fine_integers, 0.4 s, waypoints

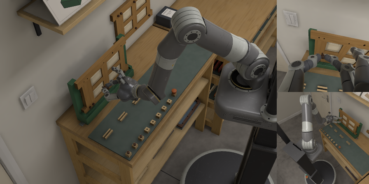R 663 115 262, 90 -22 -38, -19 -97 12, 7, tips 0 -17 175, 30 95 176, 0 14 178, -30 95 176. Base. Camera 113 1133 1505, 24 -62 -75, -95 -31 -5
66292,11498,26207,24467,-1363,16157,742,0,-1694,17511,3034,9519,17589,0,1378,17770,-3034,9471,17610,0,0,0

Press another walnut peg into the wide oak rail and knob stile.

71769,10416,26506,21600,-1731,17756,0,0,-735,17124,3034,9487,17603,0,-201,17139,-3034,9538,17630,4,1,0
